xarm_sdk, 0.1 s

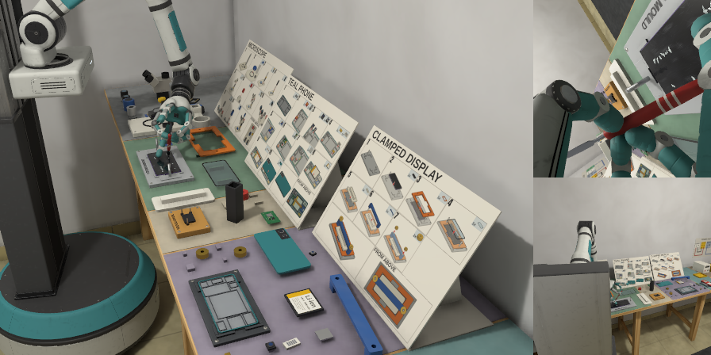R 418 -252 100, -25 -83 -50, 96 -14 -24, 7, tips 0 -12 131, 90 -29 145, 7 8 131, -7 8 132, -90 -29 145. Base. Camera 464 -1791 747, 14 88 -46, 99 -16 -1
arm.set_servo_cartesian([417.7, -252.1, 100.3, -154.2, 56.6, 103.4])
arm.set_gripper_position(36)
arm.move_thumb(0.0, -12.4, 131.3)
arm.move_index(89.5, -29.4, 145.0)
arm.move_middle(6.5, 8.3, 131.1)
arm.move_ring(-7.2, 8.3, 131.8)
arm.move_little(-89.6, -29.5, 145.0)
base.move(0.0, 0.0, 0.0)

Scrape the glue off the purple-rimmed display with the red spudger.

arm.set_servo_cartesian([410.8, -227.4, 101.1, -154.0, 56.6, 103.4])
arm.set_gripper_position(0)
arm.move_thumb(0.0, 1.5, 122.4)
arm.move_index(89.3, -29.4, 145.2)
arm.move_middle(2.0, -7.6, 116.2)
arm.move_ring(-3.3, -7.0, 118.5)
arm.move_little(-89.3, -29.4, 145.2)
base.move(0.1, -0.1, 0.0)
